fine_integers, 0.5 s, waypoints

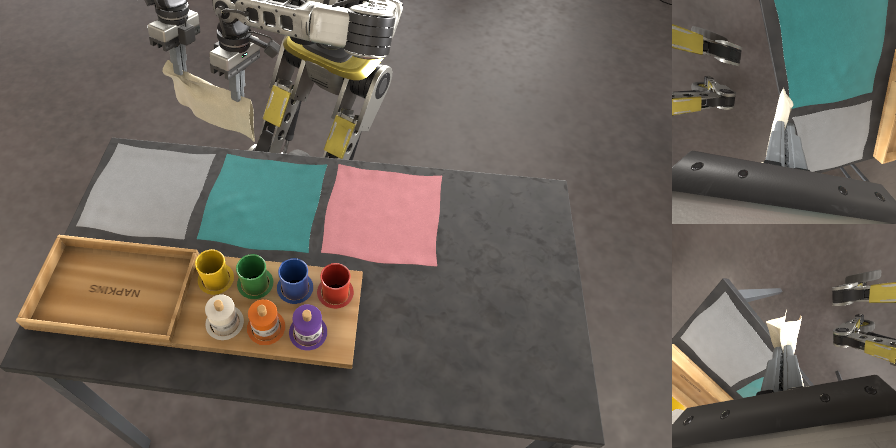R 371 -116 166, 18 1 -98, -98 -5 -18, 2. L 364 51 166, 16 0 -99, 98 5 16, 2. Base. Camera 1008 752 1003, -47 -32 -82, -56 83 0
37097,-11623,16646,-21744,20722,-1829,190,36380,5118,16607,20783,21903,1767,192,0,0,0

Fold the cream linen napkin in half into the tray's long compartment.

37120,-11483,16648,-21730,20772,-1844,181,36404,5261,16608,20787,21897,1770,222,286,-13,-483
